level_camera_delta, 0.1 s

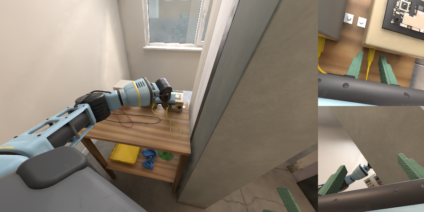R 254 302 41, -17 -47 87, 83 41 38, 110. L 55 450 544, 16 91 38, 98 -10 -18, 34. Base. Head 28 39. Camera 503, 0 63 78, 100 0 0

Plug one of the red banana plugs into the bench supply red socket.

R500500500 L487478487500497500500 B500500500
